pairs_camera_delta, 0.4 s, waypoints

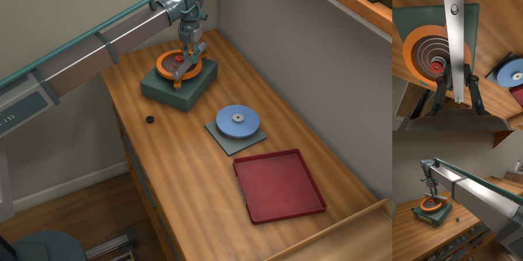R -20 -268 1253, 1 66 75, 88 35 -32, 26. Base. Camera 916, -1 -66 -75

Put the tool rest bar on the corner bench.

position x=+6 y=-22 z=-28 rotation rx=+0.0 ry=+0.3 rz=+0.5 grip=-26 | base forward=+0 left=+0 turn_left=+0.0
